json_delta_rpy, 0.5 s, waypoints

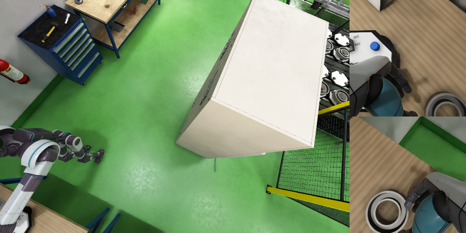R 752 -407 147, 16 70 -69, 5 -71 -70, 50, tips 21 23 153, 30 93 155, 5 93 154. L 790 -201 151, -15 -70 -70, -35 -63 70, 40, tips 22 -27 153, 30 -88 154, 5 -88 155. Base. Camera -176 1069 1769, -33 0 -95, -31 95 11

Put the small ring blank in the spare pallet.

{"right": {"position": {"x": 0.1, "y": -0.2, "z": -0.7}, "grip": 0.43, "thumb": {"thumb_x": 0.0, "thumb_y": 0.1, "thumb_z": 0.0}, "middle": {"middle_x": 0.2, "middle_y": 0.7, "middle_z": -0.2}}, "left": {"position": {"x": 0.1, "y": -0.3, "z": -0.7}, "thumb": {"thumb_x": 0.2, "thumb_y": 0.1, "thumb_z": 0.0}, "index": {"index_x": 0.0, "index_y": -0.2, "index_z": 0.0}}, "base": {"forward": 2.4, "left": -78.5, "turn_left": 3.1}}
